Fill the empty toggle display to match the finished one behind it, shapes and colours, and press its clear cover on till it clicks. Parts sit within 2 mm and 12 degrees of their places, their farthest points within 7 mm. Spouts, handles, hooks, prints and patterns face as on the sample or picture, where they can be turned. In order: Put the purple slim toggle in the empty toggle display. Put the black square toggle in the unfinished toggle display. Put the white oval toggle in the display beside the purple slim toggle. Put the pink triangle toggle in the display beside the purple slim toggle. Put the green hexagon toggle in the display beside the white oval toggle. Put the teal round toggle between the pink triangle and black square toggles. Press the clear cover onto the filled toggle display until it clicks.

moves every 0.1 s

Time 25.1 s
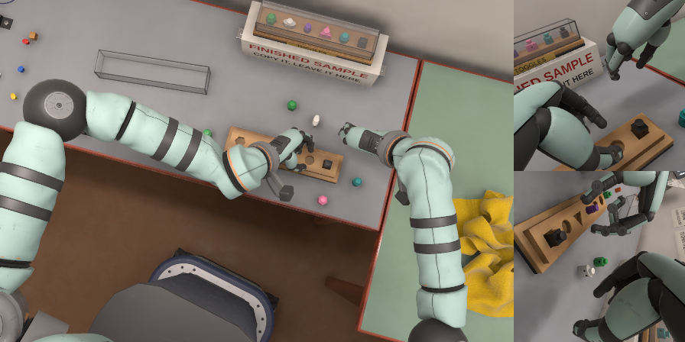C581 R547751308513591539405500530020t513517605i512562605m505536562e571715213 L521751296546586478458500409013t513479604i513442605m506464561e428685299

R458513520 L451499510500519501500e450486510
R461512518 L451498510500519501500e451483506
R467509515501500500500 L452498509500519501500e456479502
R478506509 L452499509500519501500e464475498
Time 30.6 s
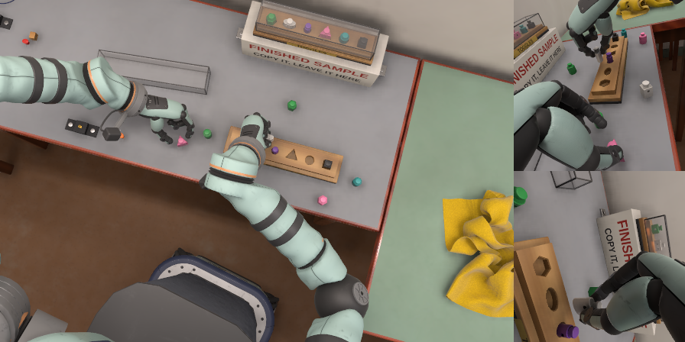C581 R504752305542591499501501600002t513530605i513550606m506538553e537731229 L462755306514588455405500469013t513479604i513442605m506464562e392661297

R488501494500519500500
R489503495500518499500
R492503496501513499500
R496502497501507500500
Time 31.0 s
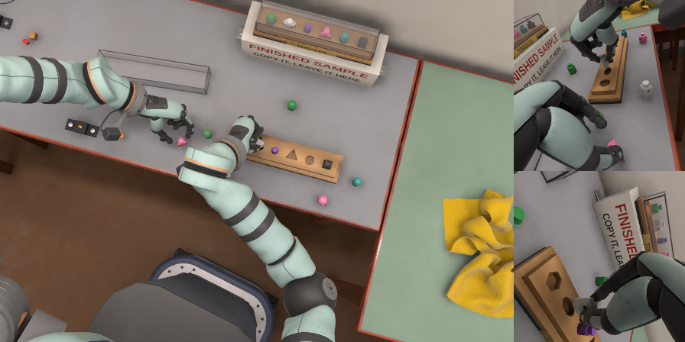C581 R500753303541591490523500597002t513530605i513550606m506538553e524734230 L462755306514588455405500469013t513479604i513442605m506464562e392661297

R499500498500503500500
hold
hold
hold
R501500498503499500500 L501504499
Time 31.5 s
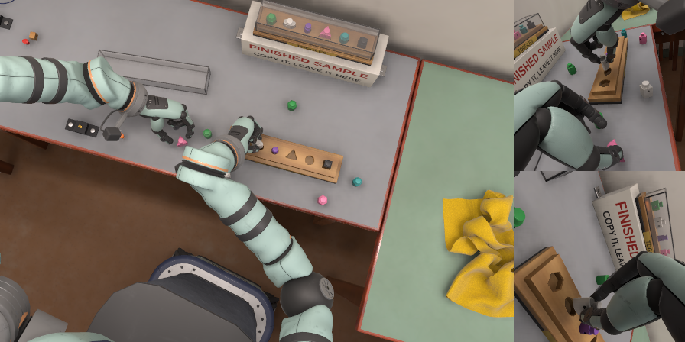C581 R500754303541591489526500597002t513530605i513550606m506538553e522734230 L462755306514588455405500469013t513479604i513442605m506464562e392661297

R501502497505499501500 L501509499t500496499i500504499m500499499
R501504497504499501500 L500510499500501500500t500500501i499500500m500499500e500513503
R500504498 L500508499t500496500i500503500m500500499e499514503
R500503499 L500505498t500494499i500505499m500500497
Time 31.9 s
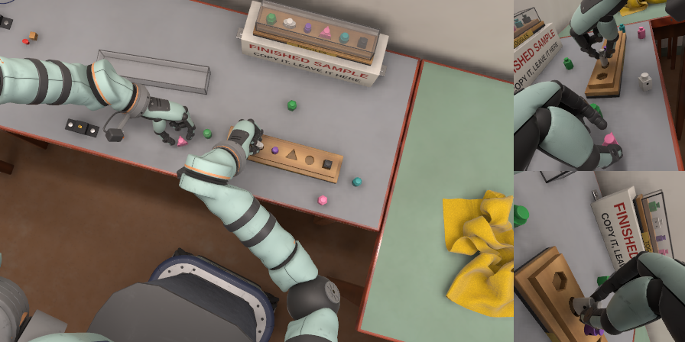C581 R500756302540592494524495597002t513530605i513550606m506538553e525735228 L462759306514588454405500470012t513478604i513443605m506463562e392666298

R501503499 Lt500499500i500499500m500500501
R501501499 L500499499t500503501i500498501
R501501498 Lm500500502
R500501498
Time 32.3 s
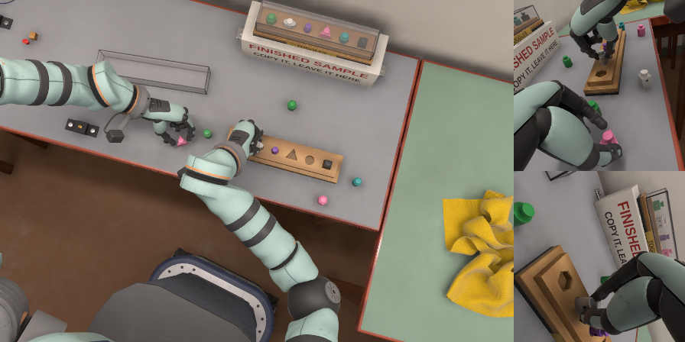C581 R500757303540592494524496597002t513530605i513550606m506538553e525736228 L462760306514588454405500470012t513477605i513443605m506463562e392667298

R500501499 Lt500501500
R500500499
hold
L501498499
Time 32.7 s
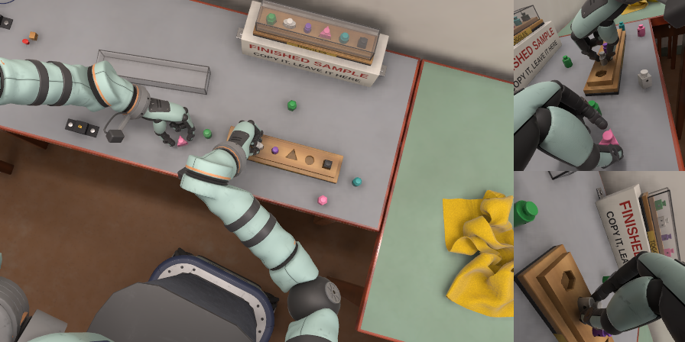C581 R500758303540592494524496597002t513530605i513550606m506538553e526736228 L462760306514588454405500470013t513478605i513443606m506463562e392667298

hold
hold
Rt502508497
Rt501504499i501496499 Lt500494500i500506500
R500499498t499500500i500499500 L500499499
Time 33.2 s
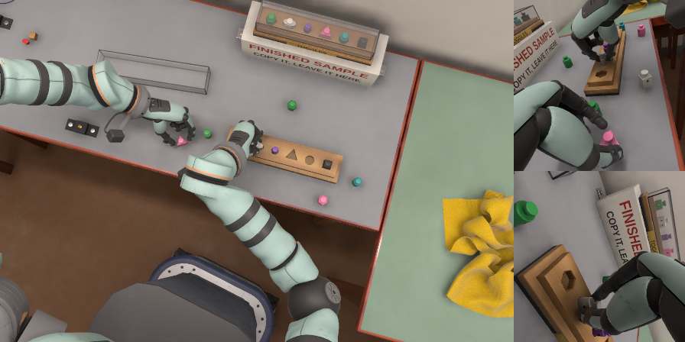C581 R500758303540592494524496597002t513530605i513550606m506538553e526736228 L462760306514588454405500470011t513478605i513443606m506463562e392667298

Rt500499500i500501500 Li500506500
Rt500498500i500502500 L500499498t500495500i501507500
Rt500498500i500502500 Lt500495500i501506500
R501497499t500497500i499503500 Lt500495500i501506500
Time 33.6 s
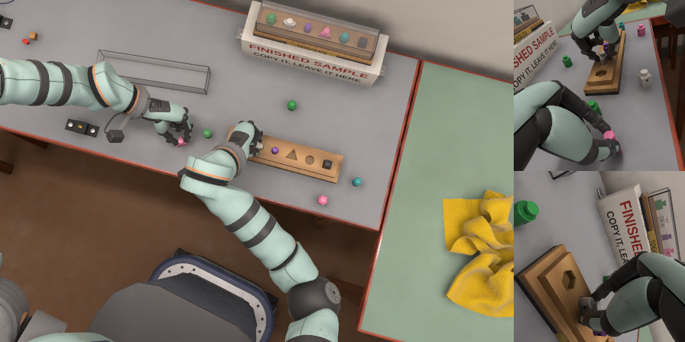C581 R500758302540592494524496597005t512528605i513552606m506538553e525736228 L462760306514588455405500470002t513472605i514450606m506463562e392667298

R501493499t500491500i499507500m500499504 Lt500496499i500505498
R500486499t501487499i500512499 Lt500496498i500505497m500500498
R501479499500501500500i500510499m500499507 L500495499m500500497
R503473498500502501500t500493500 L500487499i501504498
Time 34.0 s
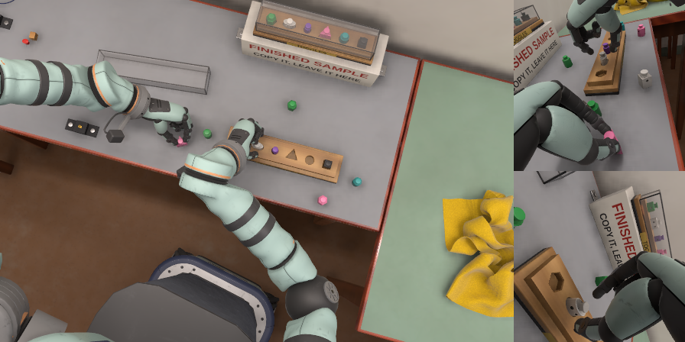C581 R501753303540592494525496597020t513517604i513562605m506537557e524735229 L462760306514588454405500470002t513472605i513451605m506463561e392666298

R508476495501505504500i500502500m500500505 L501476499m500500497
R517487492503509507500 L501464498e490479492
R525495489504513509500 L503466497500497500500e488483492
R530497486504515510500m500500501 L507480497500492500500e493490495
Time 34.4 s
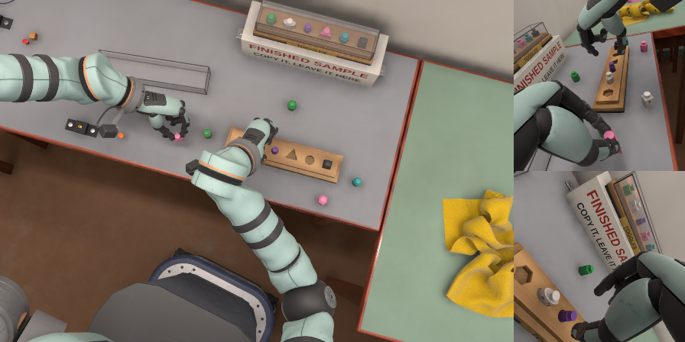C581 R507747300529595492537496593024t513514605i513564605m506537561e524738226 L462748306515588455405500468002t513472604i514451605m506463558e388658295

R532498486505515510500e510512486 L513491497500487500500
R533499486506515510500e511511486 L519496495500484500500
R533499486506515510500e509510485 L523498494500482500500
R533499485507515510500e508510484 L524499494500481500500
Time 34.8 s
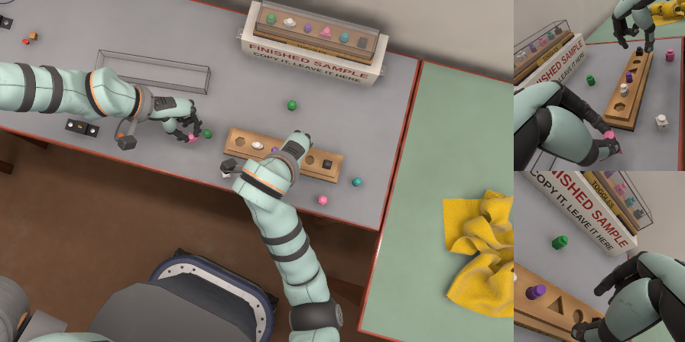C581 R519747295513599495556497583024t513514605i513564605m506536562e527743219 L469746305523588459413500450002t513472604i514451605m506463558e389657295

R532498484507515509500e508509484 L524498493500481500500
R532498484507515508500e509509484 L524498493500481500500
R532499485508515508500e511508484 L524498494501481500500
R532499485509515508500e518506483 L524499494501481500500
